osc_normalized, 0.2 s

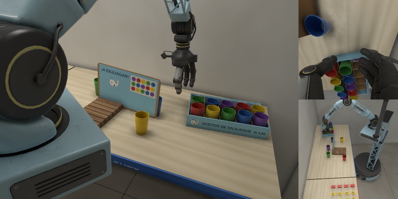R 748 293 135, 6 -9 -99, 89 46 1, 66, tips 0 -46 176, 30 44 178, 0 44 178, -30 44 178. Base. Camera 47 -386 584, 53 70 -49, 82 -58 5

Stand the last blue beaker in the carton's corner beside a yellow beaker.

[-0.074, 0.037, 0.013, -0.019, -0.008, -0.227, 0.10, 0.000, 0.000, 0.000, 0.000, 0.000, 0.000, 0.000, 0.000, 0.000, 0.000, 0.000, 0.000, 0.000, 0.000, 0.000]
